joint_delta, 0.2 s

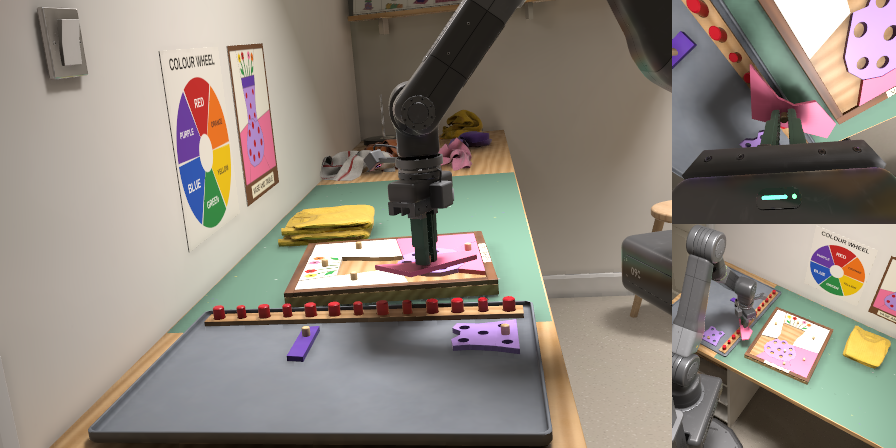R joints 11 40 101 1 39 35, 470 -142 94, 0 1 -100, -72 -69 -1, 11. Torso joints 430. Base. Camera 733 960 420, -12 -97 -23, -98 14 -10

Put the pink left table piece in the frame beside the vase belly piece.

R571505500492496640496 B500500500
